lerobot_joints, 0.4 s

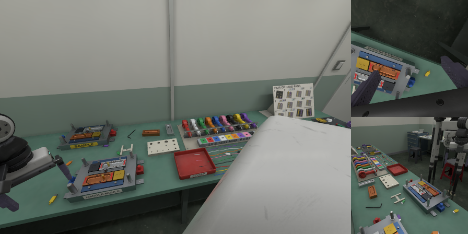R joints -68 107 74 114 67 97 131, 654 55 239, 0 0 -100, 0 100 0, 110. Torso joints 607. Base. Head -46 32. Camera 233 -65 620, 58 -61 -54, -72 -69 0
{"j1.pos": -68.3, "j2.pos": 107.4, "j3.pos": 73.7, "j4.pos": 113.8, "j5.pos": 67.4, "j6.pos": 97.2, "j7.pos": 130.5, "grip.pos": 100, "t1.pos": 607.3, "forward.pos": 0.0, "left.pos": 0.0, "turn_left.pos": 0.0, "pan.pos": -46.4, "tilt.pos": 32.4}

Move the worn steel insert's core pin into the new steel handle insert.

{"j1.pos": -68.6, "j2.pos": 107.4, "j3.pos": 73.4, "j4.pos": 114.0, "j5.pos": 67.3, "j6.pos": 97.2, "j7.pos": 130.5, "grip.pos": 100, "t1.pos": 607.3, "forward.pos": 72.1, "left.pos": -50.8, "turn_left.pos": -7.5, "pan.pos": -46.4, "tilt.pos": 32.4}
